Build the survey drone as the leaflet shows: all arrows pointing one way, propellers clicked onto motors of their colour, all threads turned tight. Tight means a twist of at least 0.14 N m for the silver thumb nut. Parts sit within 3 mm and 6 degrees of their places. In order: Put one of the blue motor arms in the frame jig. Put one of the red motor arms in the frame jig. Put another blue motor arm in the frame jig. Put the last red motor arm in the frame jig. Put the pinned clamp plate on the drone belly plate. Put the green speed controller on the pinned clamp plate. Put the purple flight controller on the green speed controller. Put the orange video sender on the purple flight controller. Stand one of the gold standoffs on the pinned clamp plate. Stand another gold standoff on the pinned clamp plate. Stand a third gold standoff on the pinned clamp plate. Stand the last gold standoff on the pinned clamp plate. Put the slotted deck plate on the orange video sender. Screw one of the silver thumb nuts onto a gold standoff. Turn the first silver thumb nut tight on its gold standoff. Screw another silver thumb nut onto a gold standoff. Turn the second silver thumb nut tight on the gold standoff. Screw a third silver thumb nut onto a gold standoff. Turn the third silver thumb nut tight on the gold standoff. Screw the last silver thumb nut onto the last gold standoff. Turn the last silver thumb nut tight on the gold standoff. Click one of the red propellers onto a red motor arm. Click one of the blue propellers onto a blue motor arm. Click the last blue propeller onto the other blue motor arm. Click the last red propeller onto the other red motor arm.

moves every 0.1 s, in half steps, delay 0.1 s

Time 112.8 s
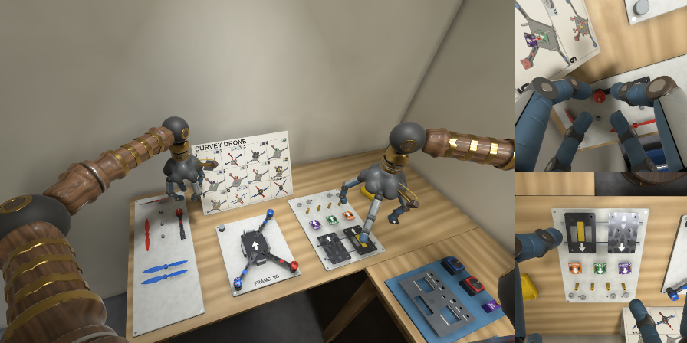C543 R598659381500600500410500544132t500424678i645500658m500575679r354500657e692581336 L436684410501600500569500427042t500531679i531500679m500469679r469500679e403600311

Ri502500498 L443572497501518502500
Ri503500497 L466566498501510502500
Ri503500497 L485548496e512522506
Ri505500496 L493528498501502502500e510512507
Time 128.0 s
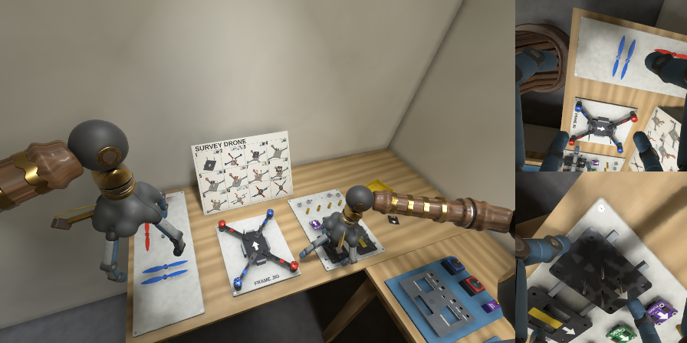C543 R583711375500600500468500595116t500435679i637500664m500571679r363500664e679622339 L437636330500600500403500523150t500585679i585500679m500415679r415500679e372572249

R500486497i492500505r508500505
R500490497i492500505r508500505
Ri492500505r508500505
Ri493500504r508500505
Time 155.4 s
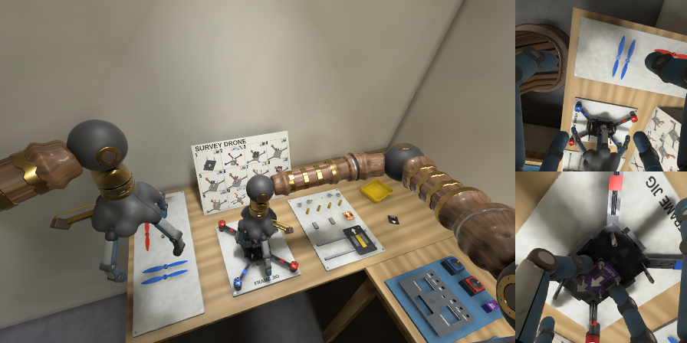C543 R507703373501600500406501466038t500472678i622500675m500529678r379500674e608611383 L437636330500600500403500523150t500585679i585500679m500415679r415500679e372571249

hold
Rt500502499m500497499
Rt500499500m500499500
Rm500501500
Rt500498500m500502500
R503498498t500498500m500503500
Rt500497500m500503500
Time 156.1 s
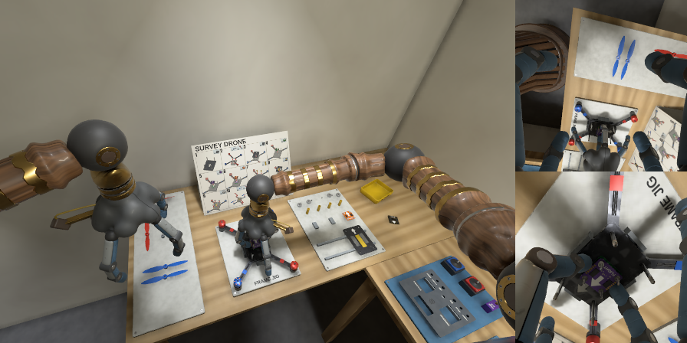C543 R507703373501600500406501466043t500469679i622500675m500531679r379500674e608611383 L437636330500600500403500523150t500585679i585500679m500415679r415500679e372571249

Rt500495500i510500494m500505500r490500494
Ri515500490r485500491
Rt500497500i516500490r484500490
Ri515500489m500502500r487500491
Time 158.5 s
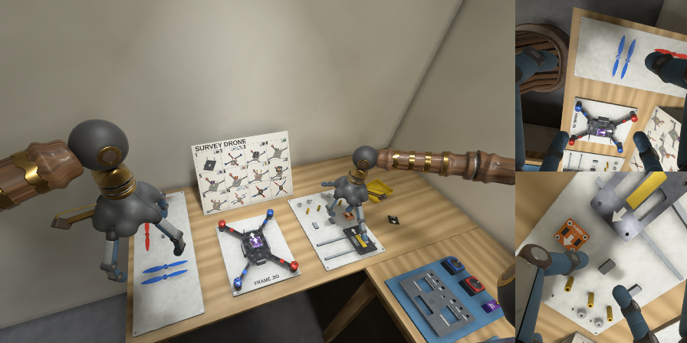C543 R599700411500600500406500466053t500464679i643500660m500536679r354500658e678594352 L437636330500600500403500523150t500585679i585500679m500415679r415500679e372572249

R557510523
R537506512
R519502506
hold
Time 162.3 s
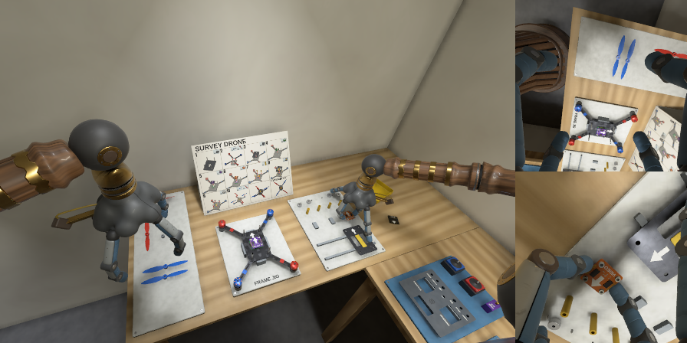C543 R608710415500600500406500466038t500472679i631500670m500529678r365500667e680600349 L437636330500600500403500523150t500585679i585500679m500415679r415500679e372571249

hold
Ri496500502r504500503
Ri493500504r502500501
hold
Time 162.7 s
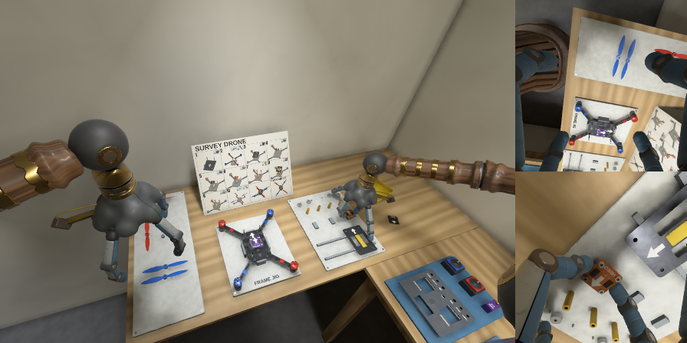C543 R608709414500600500406500466038t500472679i630500669m500529678r371500671e680599349 L437636330500600500403500523150t500585679i585500679m500415679r415500679e372571249

R499496498i493500504r498500499
R491484494i495500503r501500500
R477472490
R452466479r501500500
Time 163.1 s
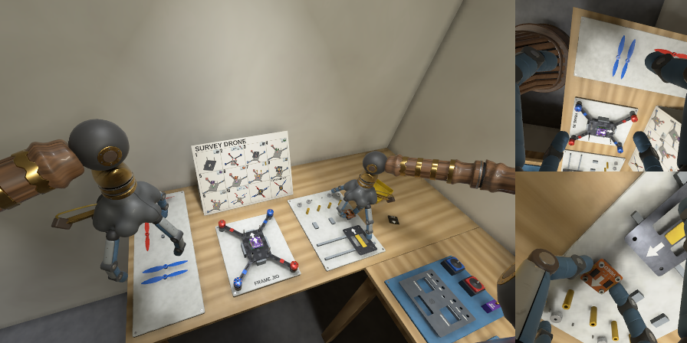C543 R607707414500600500406500466038t500472679i623500674m500529678r372500671e680597349 L437636330500600500403500523150t500585679i585500679m500415679r415500679e372571249

R423462467i499500500r503500501e471486534
R404464462r504500502
R397470459
R393474457r504500502
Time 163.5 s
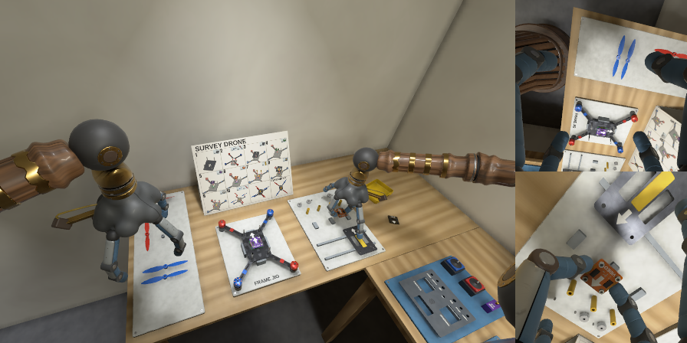C543 R590699407500600501406500466038t500472679i621500674m500529678r376500673e673596357 L437636330500600500403500523150t500585679i585500679m500415679r415500679e372571249

R395478456e438504551
R396482458e432502553
R396482458
R393484457
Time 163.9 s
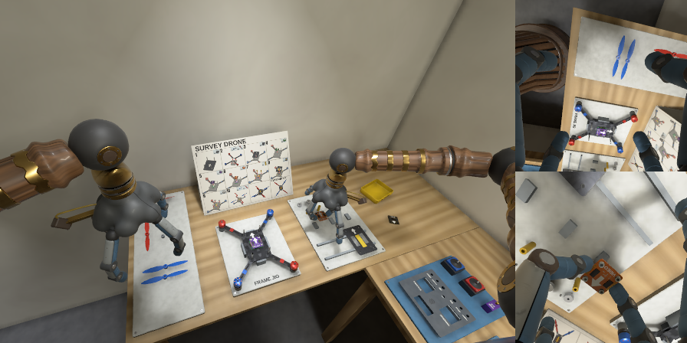C543 R566695398500600501406501467038t500472679i621500674m500529678r379500674e660597367 L437636330500600500403500523150t500585679i585500679m500415679r415500679e372571249

R392486456499500498500
R395488456e409510548
R395488456e407510542
R395490456e403512537
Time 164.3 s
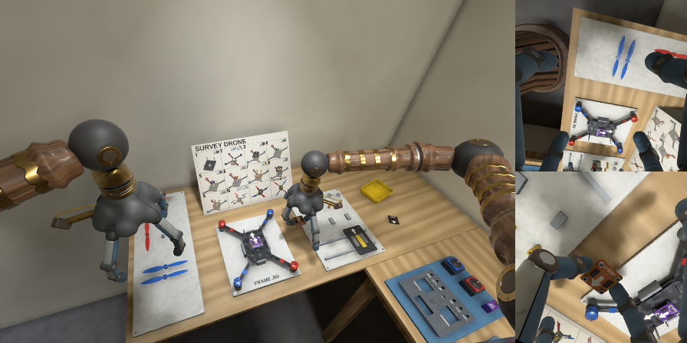C543 R542692389502600500406501467038t500472679i621500674m500529678r379500674e640599378 L437636330500600500403500523150t500585679i585500679m500415679r415500679e372571249

R395494456e400514533
R396496458e398516527
R400498460e398516521
R414502465e412518513
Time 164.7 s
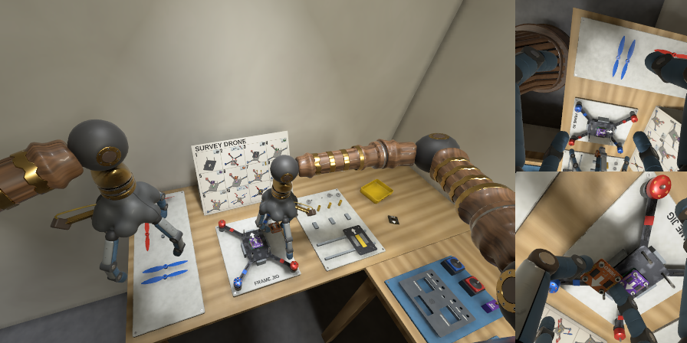C543 R519691380502600500406502467038t500472679i621500674m500529678r379500674e617602384 L437636330500600500403500523150t500585679i585500679m500415679r415500679e372571249

R431506471e428516507
R457510480e454514502
R479510488e473510500
R494504495
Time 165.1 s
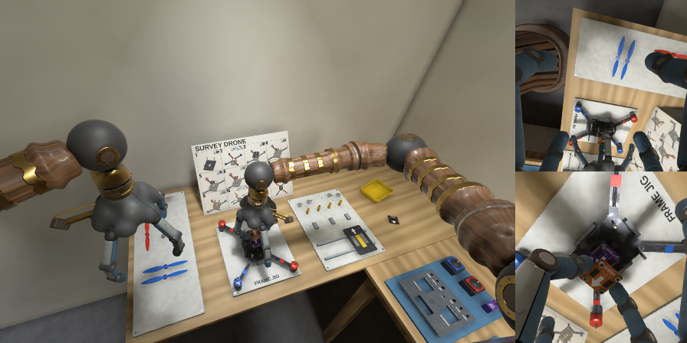C543 R505693374502600500406502467038t500472679i621500674m500529678r379500674e606605385 L437636330500600500403500523150t500585679i585500679m500415679r415500679e372571249

hold
hold
hold
hold
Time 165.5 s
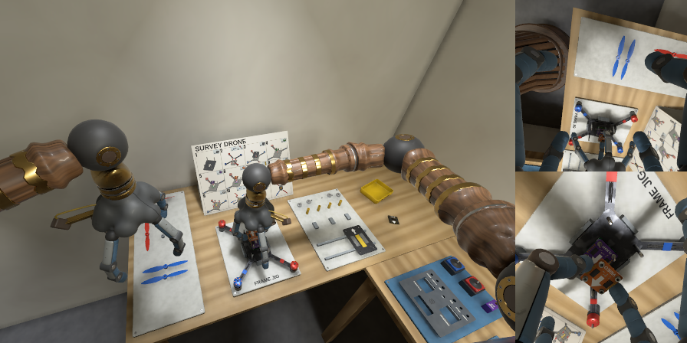C543 R504693374501600500406501467038t500472679i621500674m500529678r379500674e606605385 L437636330500600500403500523150t500585679i585500679m500415679r415500679e372571249

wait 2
R504500499
hold
R503498500
hold
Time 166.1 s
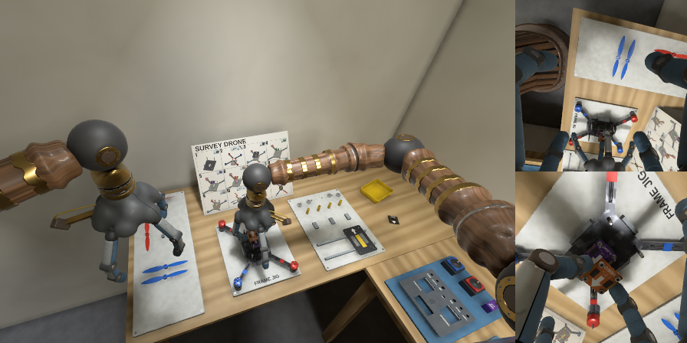C543 R504693374501600500406501467038t500472679i621500674m500529678r379500674e606605385 L437636330500600500403500523150t500585679i585500679m500415679r415500679e372571249

hold
R512508496
R520516493
R518516494
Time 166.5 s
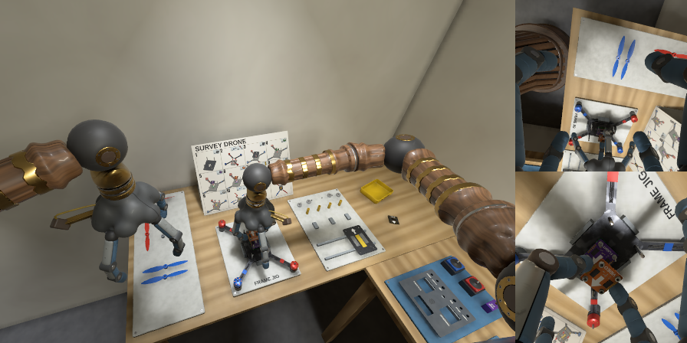C543 R506694374501600500406501467038t500472679i621500674m500529678r379500674e608606384 L437636330500600500403500523150t500585679i585500679m500415679r415500679e372571249

R512510496
R506506498
R503506498
R502506499
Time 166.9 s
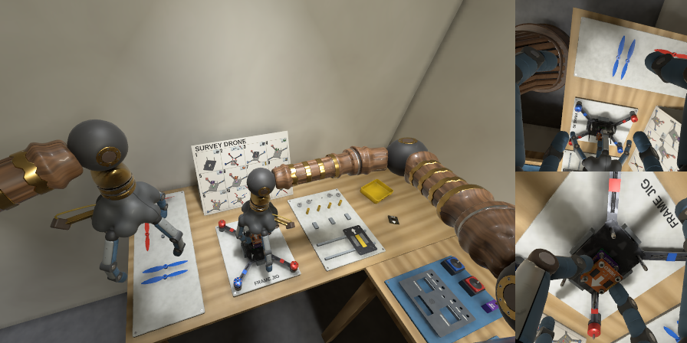C543 R507697373501600500406501467038t500472679i621500674m500529678r379500674e609607384 L437636330500600500403500523150t500585679i585500679m500415679r415500679e372571249

R502506499
R503510498
R503514498
R503512500
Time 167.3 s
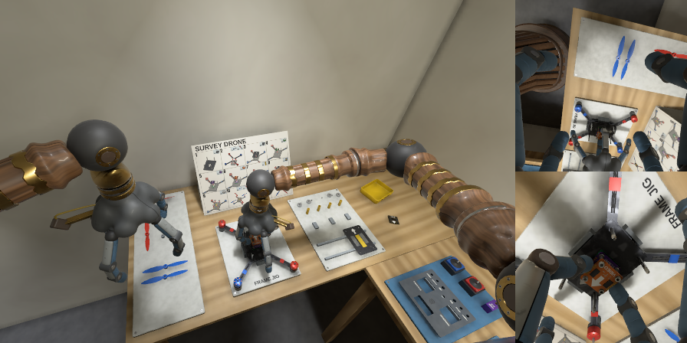C543 R507699373501600500406501467038t500472679i621500674m500529678r379500674e608609384 L437636330500600500403500523150t500585679i585500679m500415679r415500679e372571249

R502508499
hold
R502500499
hold
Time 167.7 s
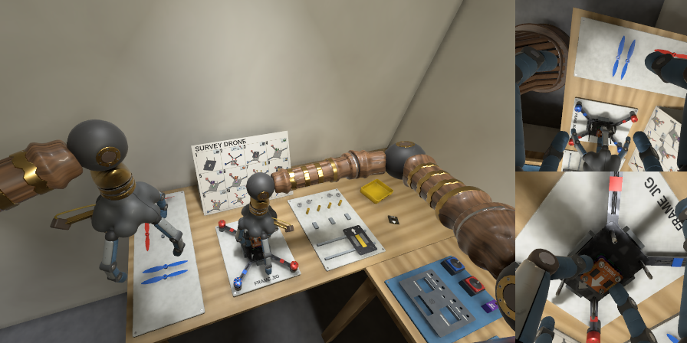C543 R507701373501600500406501467038t500472679i621500674m500529678r379500674e608610383 L437636330500600500403500523150t500585679i585500679m500415679r415500679e372571249

hold
Rt500504498m500495498
Rt500501499m500498499
Rt500499500m500501500
Rt500499500m500501500
Rt500498500m500502500
Rt500497500m500502500
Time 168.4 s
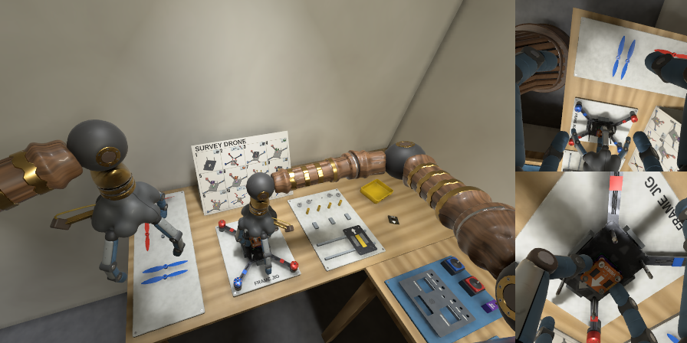C543 R507701373501600500406501467041t500470679i621500674m500531679r379500674e608610383 L437636330500600500403500523150t500585679i585500679m500415679r415500679e372571249

Rt500493500i505500498m500506500r495500498
Ri514500492m500505500r486500492
Ri516500490r482500489
Ri515500489r485500490
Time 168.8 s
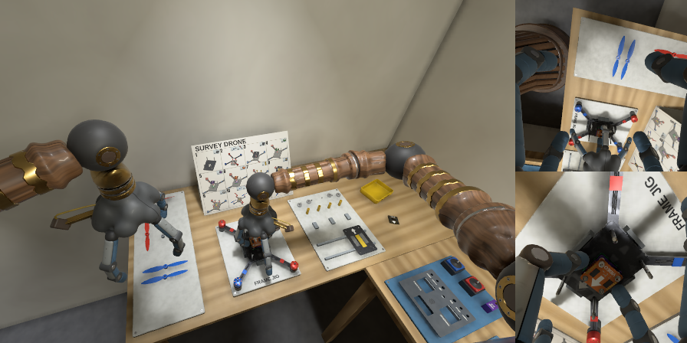C543 R507701373501600500406501467053t500464679i632500668m500536679r367500668e608610383 L437636330500600500403500523150t500585679i585500679m500415679r415500679e372571249

R503498498i512500491r489500491
R503488498i509500493r493500494
R503476500
R502460499i502500498e499476506
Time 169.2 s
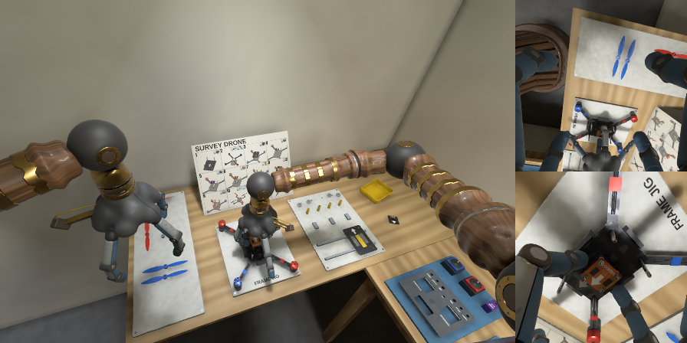C543 R507699373501600500406501467054t500463679i645500658m500536679r357500661e609608384 L437636330500600500403500523150t500585679i585500679m500415679r415500679e372571249

R503448498r497500497e500470507
R503454498r498500498e499476506
R502470499i503500497
R502484499r496500497
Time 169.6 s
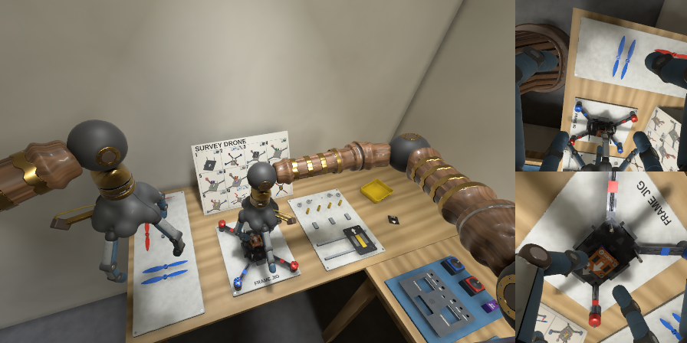C543 R507689373501600500406501467054t500463679i643500660m500536679r357500660e609603385 L437636330500600500403500523150t500585679i585500679m500415679r415500679e372571249

hold
Rr498500498
hold
Rm500501500
Rt500489503i498500501m500511503r505500504
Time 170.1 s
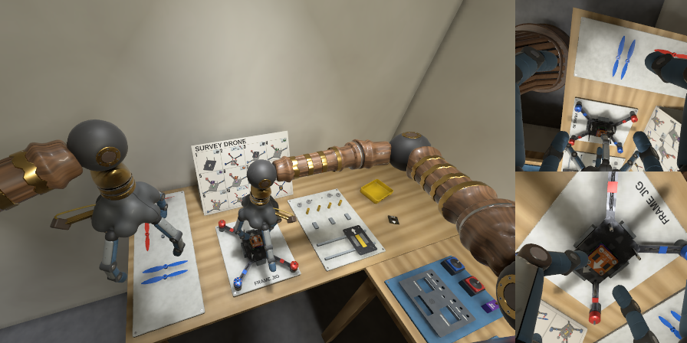C543 R507689373501600500406501467054t500463679i644500660m500537679r354500657e609603385 L437636330500600500403500523150t500585679i585500679m500415679r415500679e372571249

Rt500467506i487500509m500534506r516500512
Rt500441504i475500516m500557504r528500518
Rt500443498i473500514m500561497r531500517
Rt500459494i482500507m500544494
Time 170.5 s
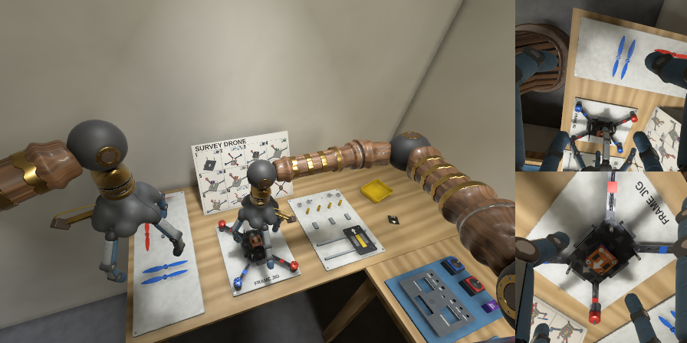C543 R507689373501600500406501467159t500409685i619500677m500587685r378500674e609603385 L437636330500600500403500523150t500585679i585500679m500415679r415500679e372571249

Rt500481494r512500505
hold
hold
hold
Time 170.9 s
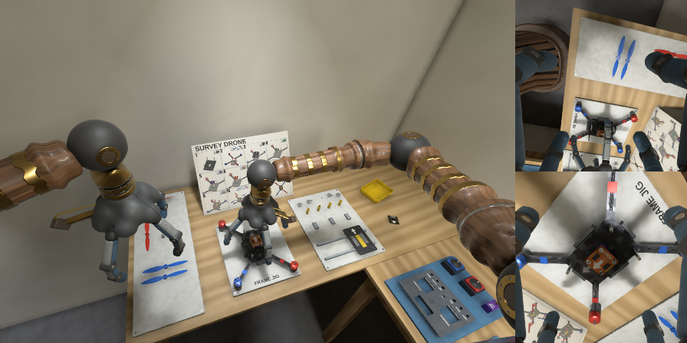C543 R507689373501600500406501467196t500390679i610500679m500609679r390500679e609603385 L437636330500600500403500523150t500585679i585500679m500415679r415500679e372571249

R513500508500496500500t500507500i497500500m500498499r503500500
R529502518500492500500t500513500i491500500m500492499r509500500
R551506535500488500500t500512500i488500500m500489500r512500500
R570510550501484502500t500509500i488500500m500488500r512500500e566490491
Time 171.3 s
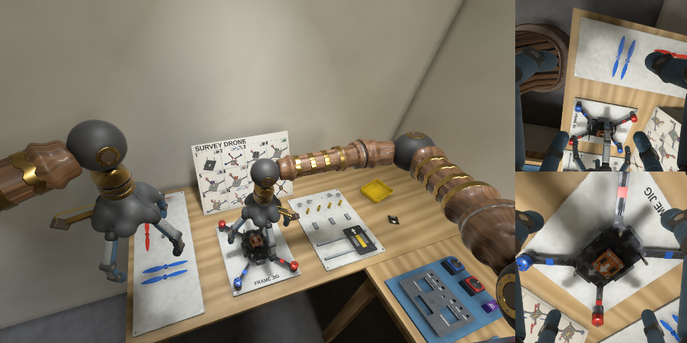C543 R513690378501600500408501461181t500402679i601500679m500602679r399500679e615602384 L437636330500600500403500523150t500585679i585500679m500415679r415500679e372571249

R581512562500480503500t500505500i489500500m500488500r512500500e573484488
R587510567498478501500t500504500i488500500m500488500r512500500
R590510567500478500500t500504500i488500500m500488500r512500500
R588512564500478500500t500506500i488500500m500488500r512500500
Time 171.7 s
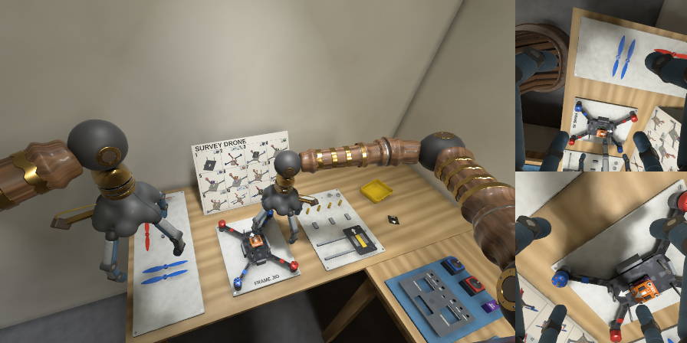C543 R531693392500600500416500446160t500408679i587500679m500588679r413500679e633599380 L437636330500600500403500523150t500585679i585500679m500415679r415500679e372571249

R586512565500478500500t500507500i488500500m500488500r512500500e560486480
R587512567502478499500t500508500i488500500m500488500r512500500e551484482
R586512565502478499500t500509500i488500500m500488500r512500500e546490481
R583510561500480500500t500509500i488500500m500488500r512500500e543492480
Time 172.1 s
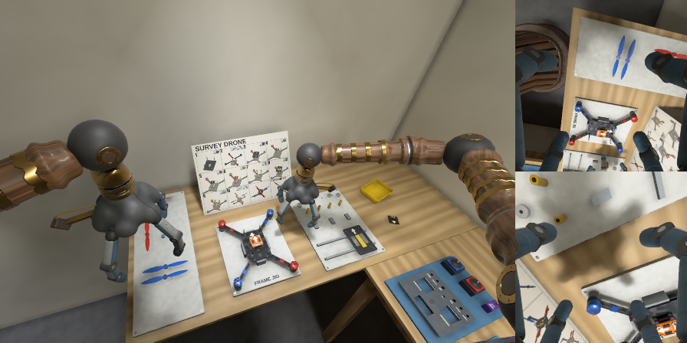C543 R550696407500600499426500432137t500417679i573500679m500573679r427500679e646597376 L437636330500600500403500523150t500585679i585500679m500415679r415500679e372571249

R568508551501484502500t500509500i488500500m500488500r512500500e535492484
R556506541503486500500t500509500i488500500m500488500r512500500
R538504527502490499500t500509500i488500500m500488500r512500500
R522502513t500511500i488500500m500488500r512500500
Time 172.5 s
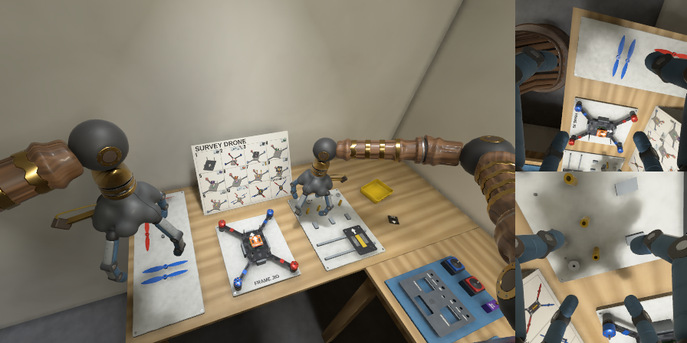C543 R563697417500600500434499425111t500429679i559500679m500560679r441500679e652595372 L437636330500600500403500523150t500585679i585500679m500415679r415500679e372571249

R509500506502498499500t500512500i488500500m500488500r512500500
Rt500512500i488500500m500488500r512500500
R500498497500500500500t500512500i488500500m500488500r512500500
Rt500512500i487500500m500488500r512500500
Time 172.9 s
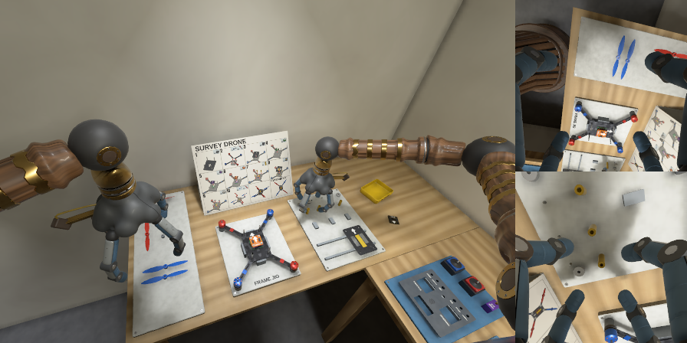C543 R564698418500600500435500424083t500443679i545500679m500546679r455500679e653595372 L437636330500600500403500523150t500585679i585500679m500415679r415500679e372571249

Rt500512500i487500500m500488500r513500500
Rt500512500i487500500m500487500r513500500
Rt500512500i487500500m500487500r513500500
Rt500512500i489500500m500488500r511500500
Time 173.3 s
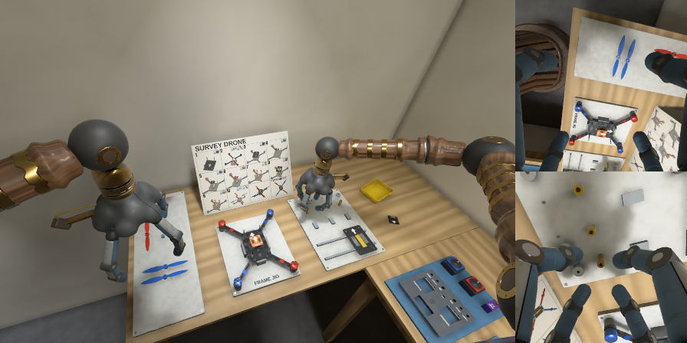C543 R564698418500600500435500424053t500459679i531500680m500531679r470500679e653595372 L437636330500600500403500523150t500585679i585500679m500415679r415500679e372571249

R502508499t500512499i493500499m500494499r506500499
R502522499t500512500i496500499m500495499r504500499
R500534497t500507500i498500499r502500499
R499542498t500501499i493500498m500493498r507500498
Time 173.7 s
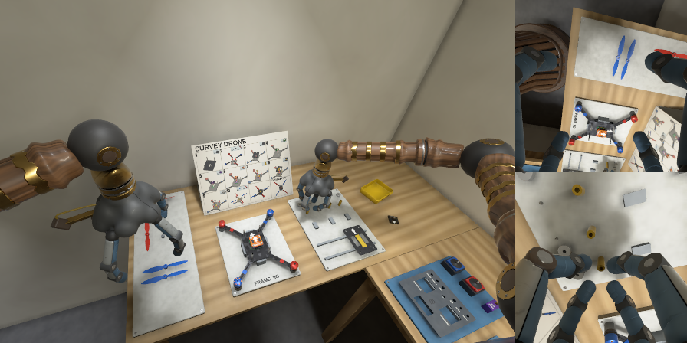C543 R564702418500600499435500424032t500473679i524500679m500524679r476500679e652598372 L437636330500600500403500523150t500585679i585500679m500415679r415500679e372571249

R500536500t500502500i499500500m500499500r501500500
R502522499i499500500
R502510496t500505499i497500498m500497498r503500498
Rt500502500i502500501m500501501r498500501
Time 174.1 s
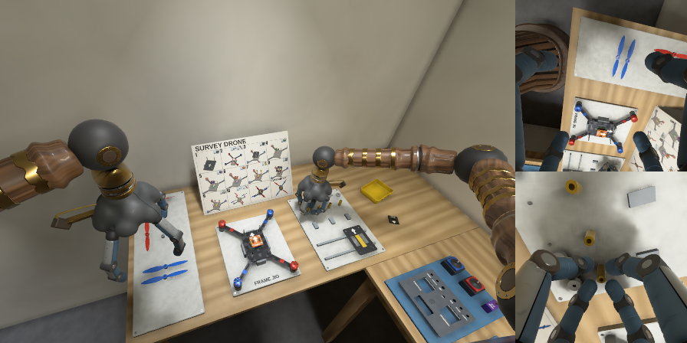C543 R564708418500600500435500424027t500475679i521500678m500521678r479500678e651602372 L437636330500600500403500523150t500585679i585500679m500415679r415500679e372571249

R502498499i499500500m500499500r501500500
Rt500499501i503500502m500503502r497500502
Rt500504501i496500501m500496501r504500501
Rt500505500
Rt500506500i494500500m500495500r505500500
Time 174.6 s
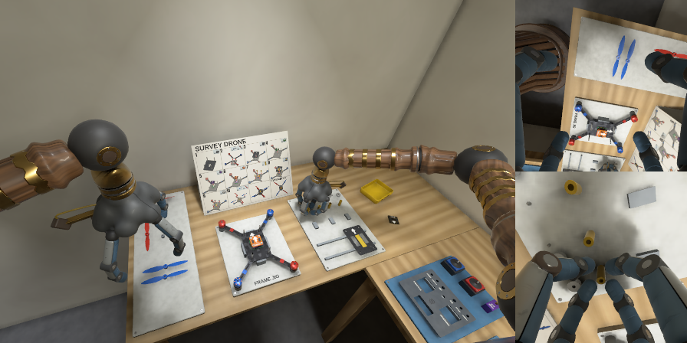C543 R564708418500600500435500424024t500477679i520500679m500521679r479500679e651602372 L437636330500600500403500523150t500585679i585500679m500415679r415500679e372571249

Rt500506499i494500499m500494499r506500499
Rt500505500i494500500m500494500r506500500
Rt500505500i494500500m500494500r506500500
Rt500505500i494500500m500494500r503500500
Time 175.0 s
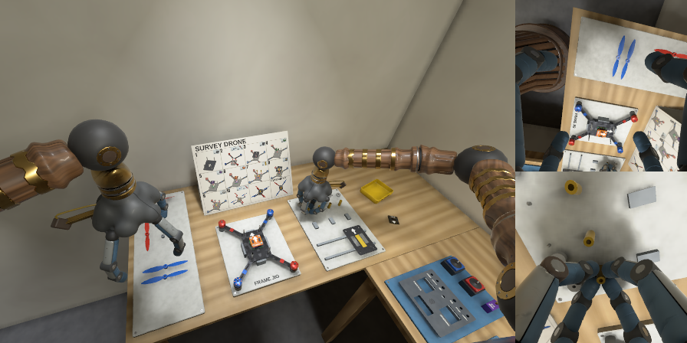C543 R564708418500600500435500424011t500484679i514500680m500514680r485500680e651602372 L437636330500600500403500523150t500585679i585500679m500415679r415500679e372571249

Rt500505500i499500499m500499499r500500499
Rt500502499i494500497m500494497r506500497
Rt500505496i489500494m500490494r511500494
Rt500505495i488500493m500487493r513500493
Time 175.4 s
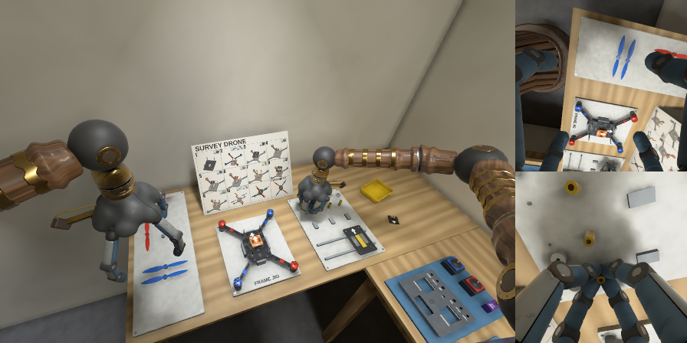C543 R564708418500600500435500424008t500486680i513500680m500514680r486500680e651602372 L437636330500600500403500523150t500585679i585500679m500415679r415500679e372571249

Rt500506496r512500494
Rm500489494
hold
hold
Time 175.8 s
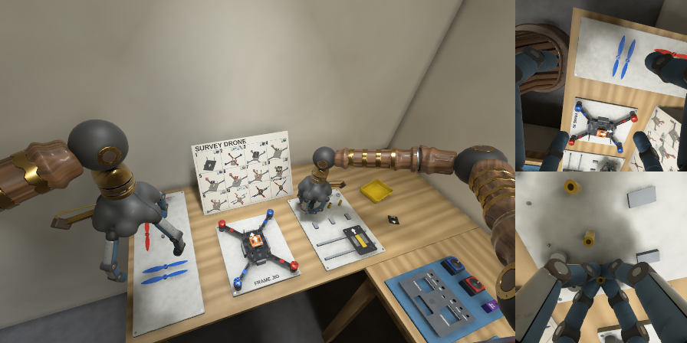C543 R564708418500600500435500424007t500486678i512500679m500512679r487500680e651602372 L437636330500600500403500523150t500585679i585500679m500415679r415500679e372571249

R502484499e495484506
R498468497e499476506
R484452489
R466444478
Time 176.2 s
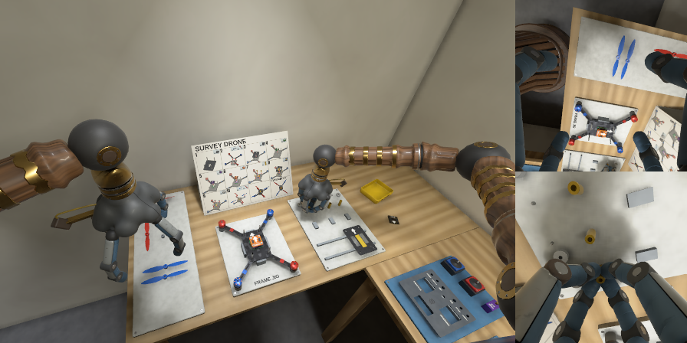C543 R563704417500600500435500424007t500486678i512500680m500512679r487500680e651598372 L437636330500600500403500523150t500585679i585500679m500415679r415500679e372571249

R441446464
R421456451e449484528
R409464445e437486532
R407468445502500499500
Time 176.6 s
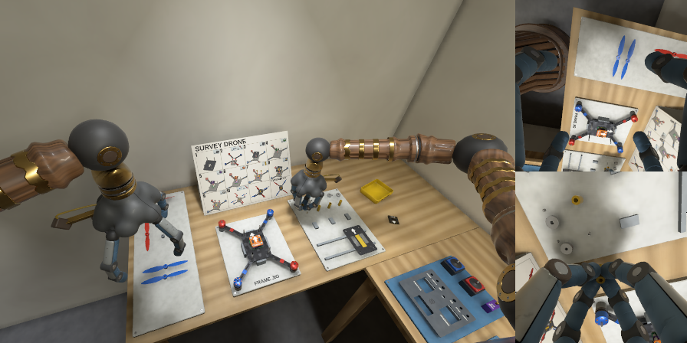C543 R549693409500600500435500424007t500486678i512500680m500512679r487500680e643593378 L437636330500600500403500523150t500585679i585500679m500415679r415500679e372571249

R407474442
R407476442e420504527
R408480444e416502525
R413482447e418502521
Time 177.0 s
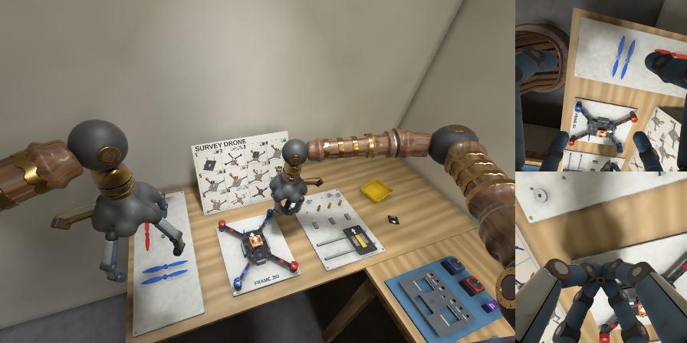C543 R528687397501600501435501424007t500486678i512500679m500512679r487500680e626593383 L437636330500600500403500523150t500585679i585500679m500415679r415500679e372571249

R425486453500500500500e425504516
R441488461e434502512
R462492473
R479494486
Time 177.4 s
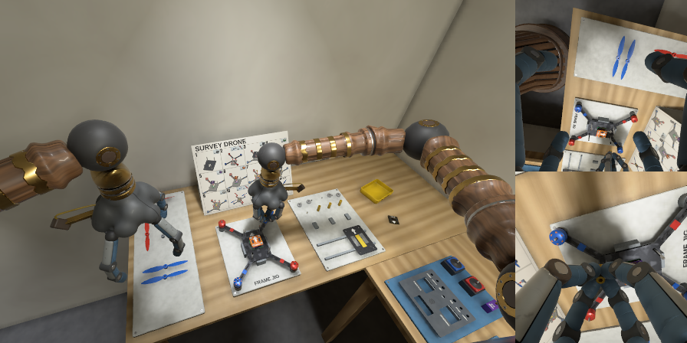C543 R512685388502600501435502424007t500486678i512500679m500512679r487500680e613593386 L437636330500600500403500523150t500585679i585500679m500415679r415500679e372571249

R492498493
hold
hold
hold
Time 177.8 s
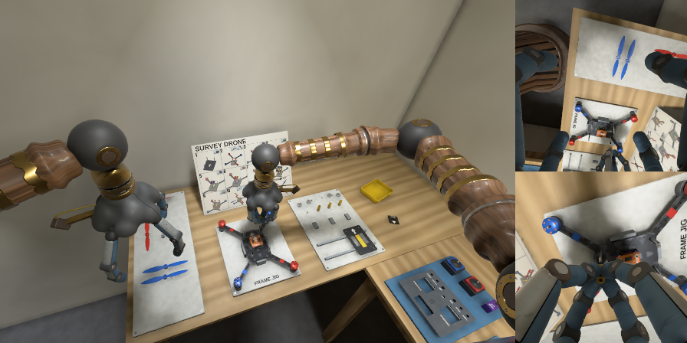C543 R510685387501600501435502424007t500486678i512500679m500512679r487500680e612593386 L437636330500600500403500523150t500585679i585500679m500415679r415500679e372571249

R504508499498500501500
R503520500498500504500
R503524500i489502494m499490494
R504520499
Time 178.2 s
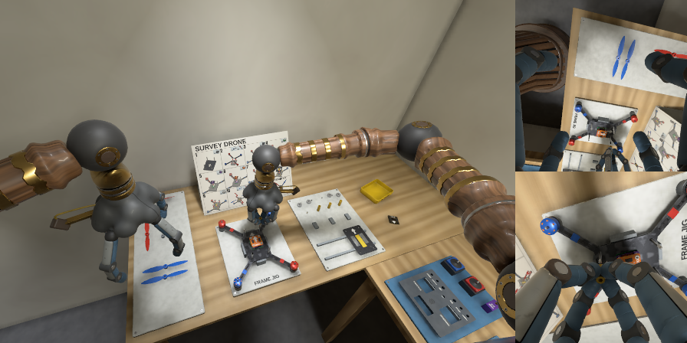C543 R510687387500600500435500424007t500486678i512500679m500512679r487500680e613596386 L437636330500600500403500523150t500585679i585500679m500415679r415500679e372571249

R502518499
R502516499
R502524499
R503532498
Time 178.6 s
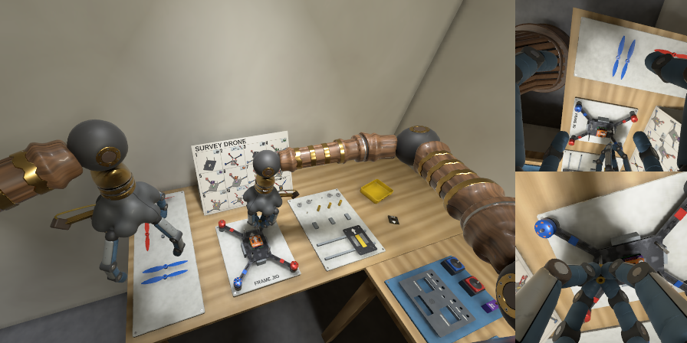C543 R510692387499600500435500424007t500486678i512500679m500512679r487500680e613599385 L437636330500600500403500523150t500585679i585500679m500415679r415500679e372571249

R503532498e493516498
R502528499e492512499
R502520499
R503512498
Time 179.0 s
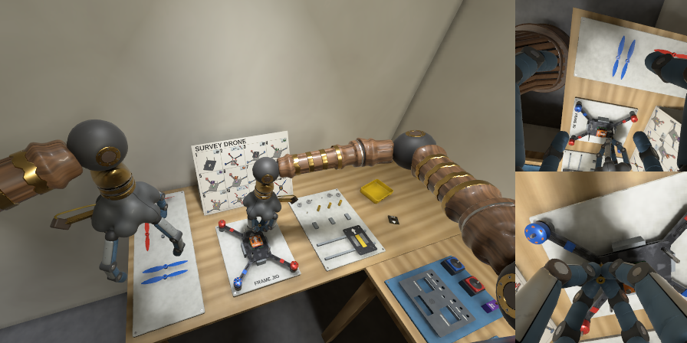C543 R510699387500600500435500424007t500486678i512500679m500512679r487500680e612602385 L437636330500600500403500523150t500585679i585500679m500415679r415500679e372571249

hold
hold
hold
Rt500503498i495500497m500495497r506500497
Rt500499500i499500500m500499500r501500500
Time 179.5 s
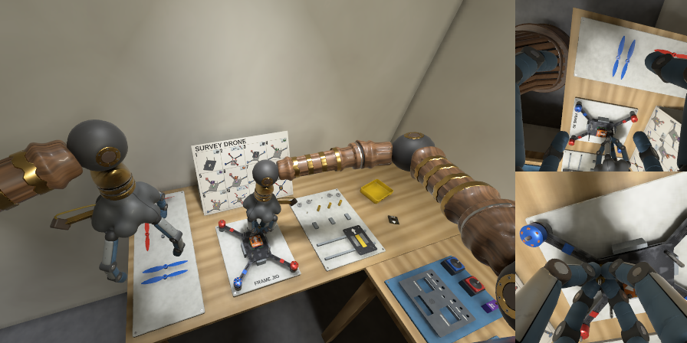C543 R510700387499600500435500424007t500486678i513500680m500513679r487500680e612603385 L437636330500600500403500523150t500585679i585500679m500415679r415500679e372571249

Ri501500500m500501500r499500500
Rt500498500i501500500m500502500r498500500
Ri502500499m500502499r498500499
Rt500497500i503500500m500503500r497500500
